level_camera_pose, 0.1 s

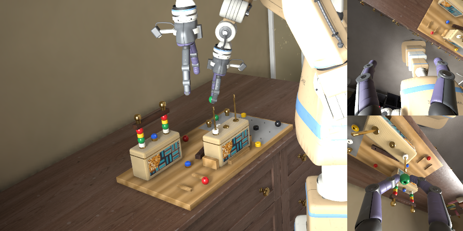R 65 592 1510, -26 97 0, -3 0 -100, 17, tips 0 -18 145, 0 15 145. L 0 384 1130, 0 100 0, 19 0 98, 126, tips 0 75 146, 0 -74 147. Base. Camera 858, -5 39 92, 99 12 0
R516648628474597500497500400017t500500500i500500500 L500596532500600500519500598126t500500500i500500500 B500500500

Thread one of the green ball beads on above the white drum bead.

R516651627474597500497500400002t500514494i500481491
